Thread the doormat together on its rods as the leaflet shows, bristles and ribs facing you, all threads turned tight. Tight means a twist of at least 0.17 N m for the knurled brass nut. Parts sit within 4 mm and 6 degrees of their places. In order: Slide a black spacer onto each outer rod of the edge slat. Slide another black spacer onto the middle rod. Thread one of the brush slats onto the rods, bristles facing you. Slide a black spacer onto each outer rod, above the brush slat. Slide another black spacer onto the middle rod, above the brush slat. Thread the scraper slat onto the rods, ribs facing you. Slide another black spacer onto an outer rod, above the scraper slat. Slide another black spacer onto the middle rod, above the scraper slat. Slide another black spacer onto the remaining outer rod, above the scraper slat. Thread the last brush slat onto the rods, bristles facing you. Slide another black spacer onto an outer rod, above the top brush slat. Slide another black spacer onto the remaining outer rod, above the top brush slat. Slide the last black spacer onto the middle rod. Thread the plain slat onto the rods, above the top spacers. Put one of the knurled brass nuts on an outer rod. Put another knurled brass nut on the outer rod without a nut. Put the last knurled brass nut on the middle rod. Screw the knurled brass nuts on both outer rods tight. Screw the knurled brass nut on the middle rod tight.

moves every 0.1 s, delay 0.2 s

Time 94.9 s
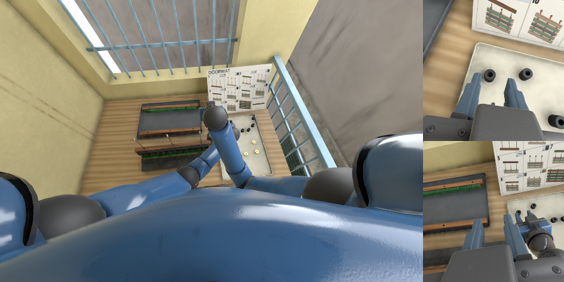C564 R496633354491571570599500513032e536649271 L518699377487571569598500519038e474640276

hold
hold
hold
hold
L498505505
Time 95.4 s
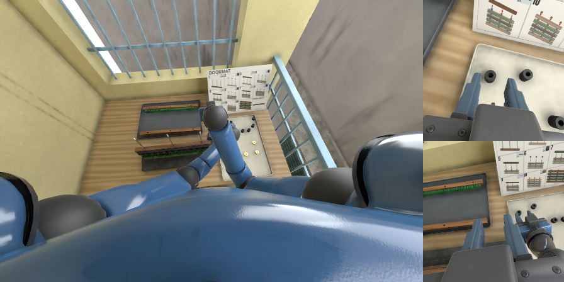C563 R496632355491571570599500513032e536649271 L518699377487571569598500519038e475640277

L496509510500499500500
L495512512
L496514512
L497515510
L498513508
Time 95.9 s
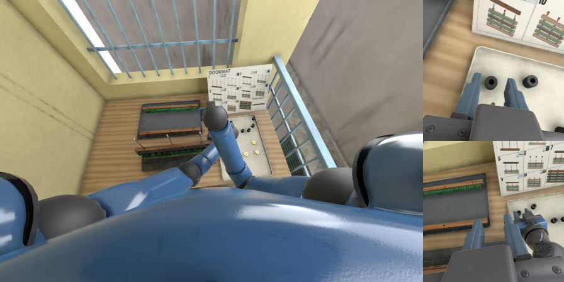C563 R496633355491571570599500513032e536649271 L516704382486571569598500520038e477636282

L499510505
L499506503
L499503501
L500501500
hold
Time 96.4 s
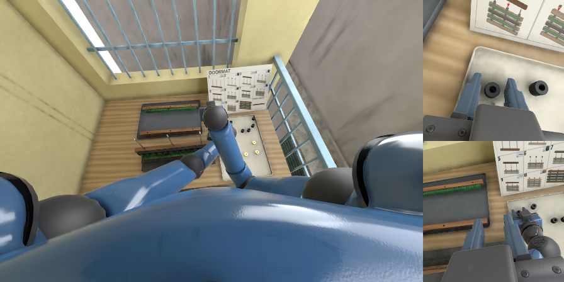C563 R496633355491571570599500513032e536649271 L515709384486571569598500519038e479632287

L501499500500500500463
hold
hold
hold
hold
hold
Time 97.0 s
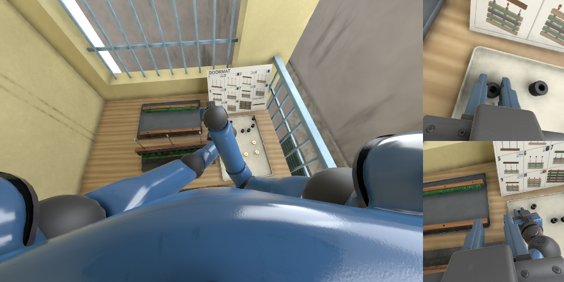C563 R496633355491571570599500513032e536649271 L515709385486571569598500519020e480632287

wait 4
L500500500
L500500501
hold
hold
hold
R508505505500504500500
R517510510499508500500
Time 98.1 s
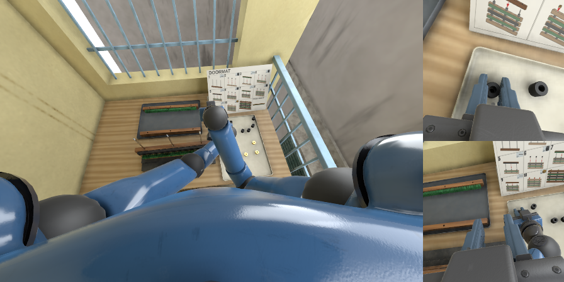C563 R496633355491571570599500513032e536649271 L515709385486571569598500519020e480631288

R526516516499512500500
R533521521499515500500
R538524524499517500500
R540524526499519500500
R540524526498519500500
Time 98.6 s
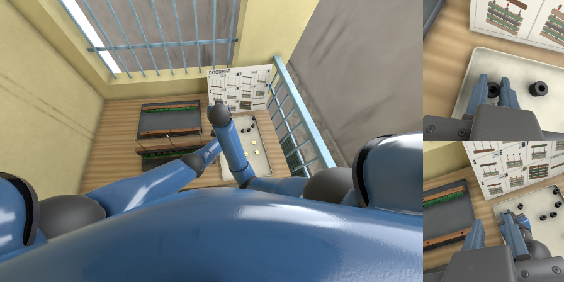C563 R511642364507572569599500490032e540650271 L515709385486571569598500519020e480631288

R540524525498519500500
R540525524498519501500
R540525524498519501500
R540525524499519501500
R539526523499519501500
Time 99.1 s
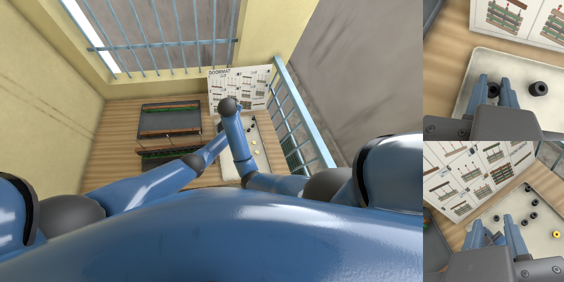C563 R534656378530575559589500455032e542649277 L515709385486571569598500519020e480631288

R539527521499519501500
R539529521499519500500
R538532520500519500500
R536534518501519500500
R534538516501518498500
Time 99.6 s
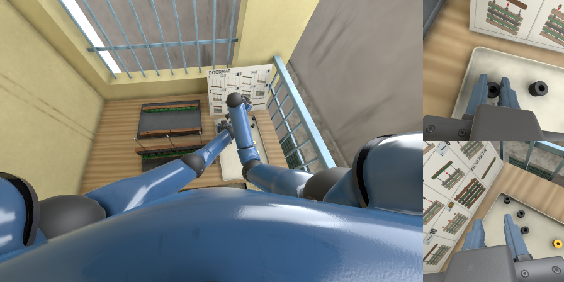C563 R555673390548577543567500426032e544645289 L515709385486571569598500519020e480631288

R530540514502518497500
R523538510502516497500
R516534507502512497500
R509526503502508497500
R504517501502505497500
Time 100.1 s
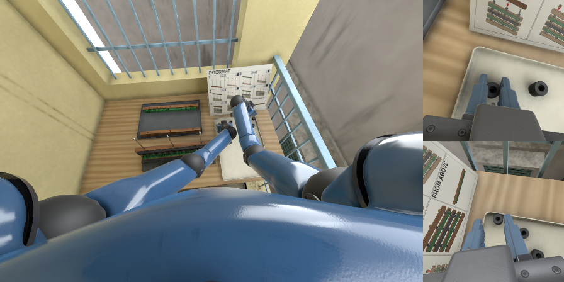C564 R570693397562573528541499409032e544637302 L515709385486571569598500519020e480631288

R501508500
hold
R500500500
hold
R501501501
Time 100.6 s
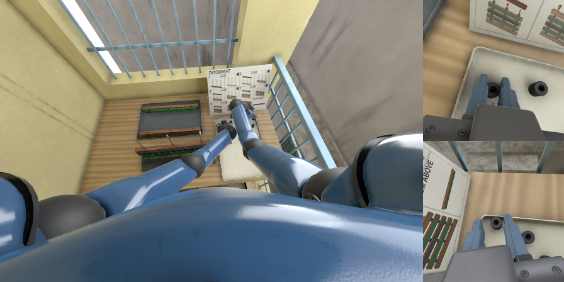C563 R572698397566571526537500407032e544635305 L515709385486571569598500519020e480631288

R504508501500501500500
R508515502
R509518503
R508517503 L500499500
R506513502 L499490500
R504509501500500500468 L498480498
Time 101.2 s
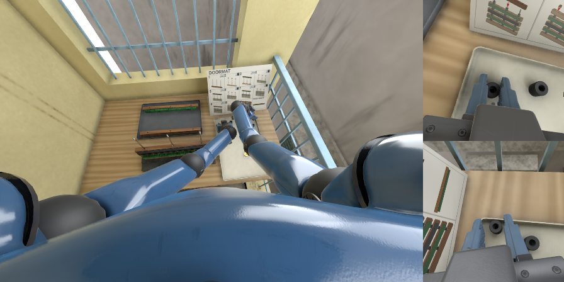C563 R575705398566571525536500407032e545631311 L515709385486571569598500519020e480631288

R501504500 L492474493499502500500
R500501500 L486471488498503500500
L483468484498504499500
L481463480498505499500
L479459477497505500500
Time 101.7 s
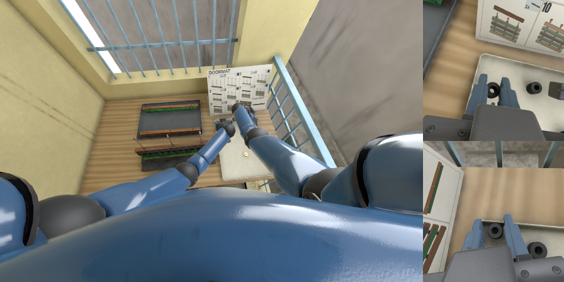C563 R576708399566571525536500407028e545628314 L511697381489572568599500516020e469642276

L480457477497504501500
L481457478497504501500
L480457479497505500500
L478457480497505500500
L476458480498505500500
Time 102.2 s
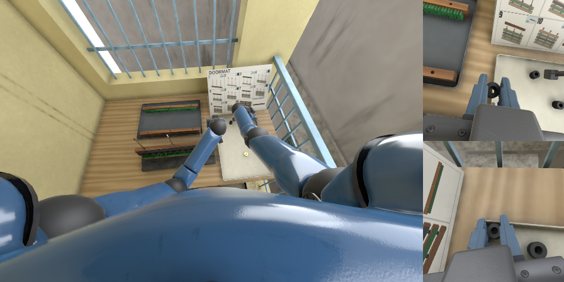C563 R576708399566571525536500407021e545628314 L501674369496576565600500506020e459648265

L473460482499506500500
L470462483500507501500
L466465485500508501500
L461469487501509500500
L457473489501510500500
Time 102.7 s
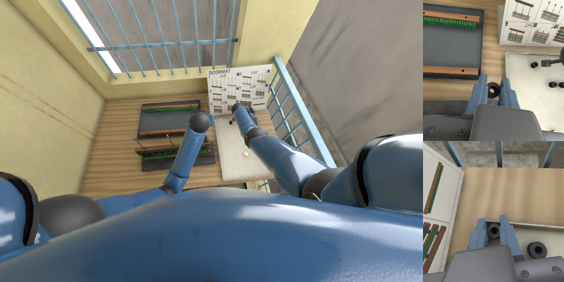C563 R576708399566571525536500407021e545628314 L486652358504577563600500494020e453650261

L454477491502510500500
L452481493502510500500
L451484494502510500500
L451486496503510500500
L451487497503510499500
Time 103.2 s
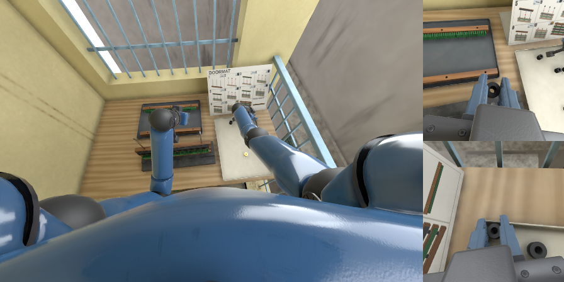C563 R577708399566571525536500407021e545628314 L462639353517575564597500474020e445651259

L453487497503510499500
L459489498502509500500
L468491499501507500500
L478493499501505500500
L487495499
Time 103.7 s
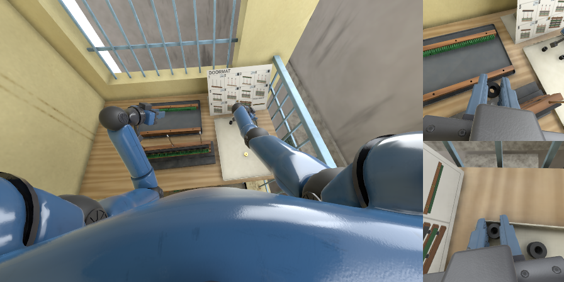C563 R577708399566571525536500407021e545628314 L437632351530572563590500457020e436649264

L495497500500501500500
L499499500
hold
hold
R500489500
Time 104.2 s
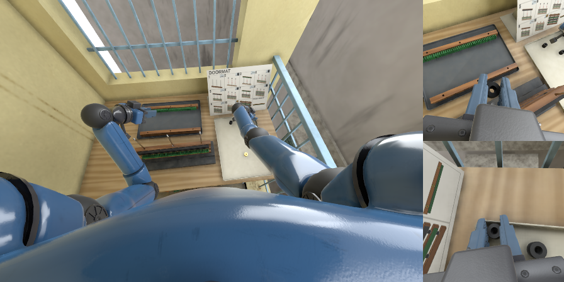C563 R576708399566571525536500407021e545628314 L432630350533571562588500453020e433649266

R498478499500499500500
R490471494500497500500
R483468488500495500500
R477465484500493500500 L500500499
R471463482500491499500
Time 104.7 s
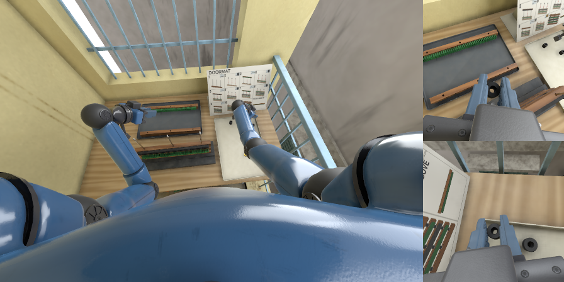C564 R572697396564571528540500409021e545637302 L432630350533571562588500453020e433649266

R468462480500490499500
R466463480500489500500
R465464479500489500500
R465464479500489499500
R465464479500489499500
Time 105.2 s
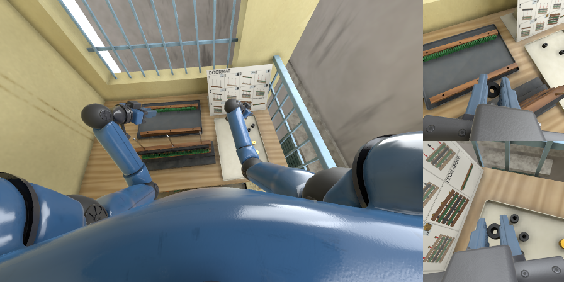C563 R555677385557571541558500418021e542646285 L432631350533571562588500453020e434649265

R464465478500489500500
R463466478500489500500
R463466478500489500500
R463466478499489500500
R462466478499489500500
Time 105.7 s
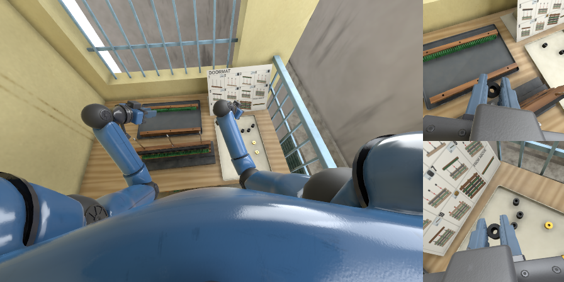C563 R535657373548571552574500432021e539648277 L432631350533571562588500453020e434649266

R465468479500490500500
R470472482500491500500
R477479487500493500500
R484486491500495500500
R490492495500497500500
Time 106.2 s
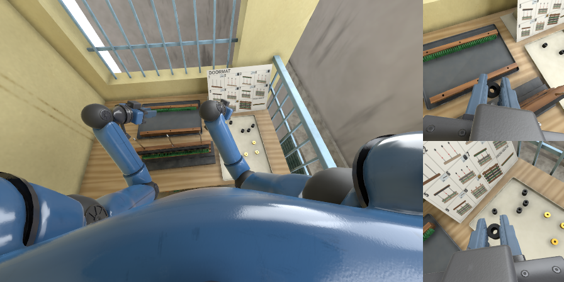C563 R518642363538571560585500447021e534648276 L432631350533571562588500453020e434649266

R496496498
hold
hold
B500501500
B498506500
B496515501
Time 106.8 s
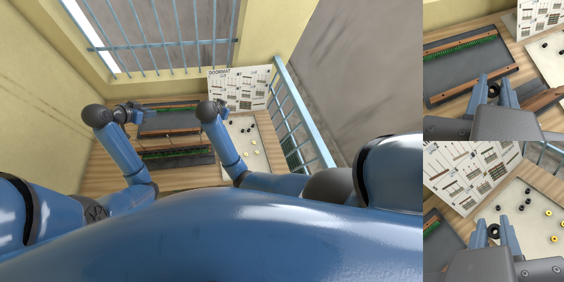C563 R515640361536571561586500449021e533648276 L432631350533571562588500453020e433649265

B493526501
B491534502
B489540502
B488543502
B487544502
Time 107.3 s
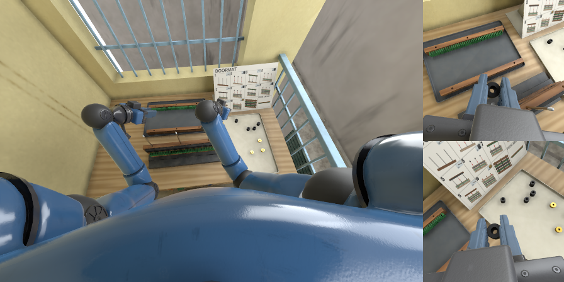C563 R516640361536571561586500449021e533648276 L432631350533571562588500453020e434649265

B488542502
B490538502
B492531502
B494522501
B497513500
